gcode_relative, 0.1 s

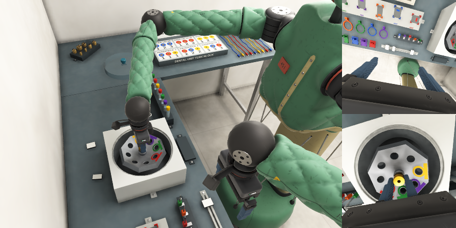R 765 11 134, 0 0 -100, 1 -100 0, 28. L 609 377 350, 0 0 -100, 0 -100 0, 110. Base. Camera 853 607 947, -23 -65 -73, -95 31 2

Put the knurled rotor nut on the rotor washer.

T1 G91 G1 X-0.1 Y0.1 Z-2.0 A0.0 B0.0 C0.0 S0.5
